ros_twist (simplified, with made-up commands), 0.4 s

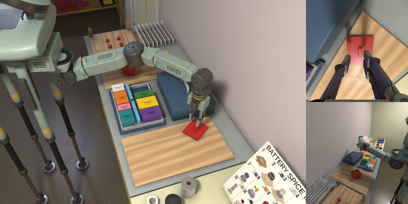R 847 -216 87, -1 0 -100, 76 -65 -1, 33. Base. Camera 609 -1097 1082, 3 71 -70, 100 -5 -1

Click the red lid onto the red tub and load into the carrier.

twist: {linear: {x: 0.012, y: -0.008, z: -0.031}, angular: {x: 0.00, y: -0.01, z: 0.03}}
gripper: {position: 0.033}
cmd_vel: {linear: {x: 0.000, y: 0.000}, angular: {z: 0.000}}
